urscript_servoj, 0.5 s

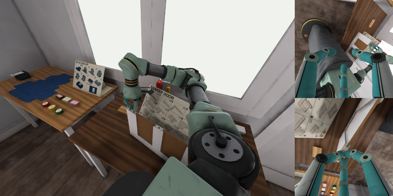R joints 77 63 -62 116 -140 135 88, 425 -341 279, 2 0 -100, -5 100 0, 3, tips 0 -9 146, 9 5 146, -9 5 146. L joints 111 69 -78 107 -83 111 -14, 386 262 471, 0 -57 -82, 88 -38 27, 46, tips 0 31 146, 27 -15 146, -27 -16 146. Torso joints 419. Base. Head -48 38. Camera 83 -64 687, 52 -59 -62, -74 -67 0
servoj([1.3421, 1.0988, -1.0836, 2.0197, -2.4424, 2.3621, 1.5318]) # right
rq_move(249) # right
set_thumb([0.000, -0.009, 0.146]) # right
set_index([0.009, 0.005, 0.146]) # right
set_middle([-0.009, 0.005, 0.146]) # right
servoj([1.9443, 1.1967, -1.3558, 1.8722, -1.4566, 1.9434, -0.2383]) # left
rq_move(173) # left
set_thumb([0.000, 0.031, 0.146]) # left
set_index([0.027, -0.015, 0.146]) # left
set_middle([-0.027, -0.016, 0.146]) # left
set_torso([0.419])
set_base([0.000, 0.000, 0.0000])
set_head([-0.8403, 0.6637])

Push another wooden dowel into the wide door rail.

servoj([1.3302, 1.0951, -1.0833, 2.0151, -2.4458, 2.3500, 1.5361]) # right
rq_move(255) # right
set_thumb([0.000, -0.003, 0.143]) # right
set_index([0.002, 0.001, 0.142]) # right
set_middle([-0.001, 0.001, 0.142]) # right
set_thumb([0.000, 0.032, 0.146]) # left
set_middle([-0.027, -0.015, 0.146]) # left
set_base([0.000, 0.000, 0.0006])
set_head([-0.8374, 0.6637])
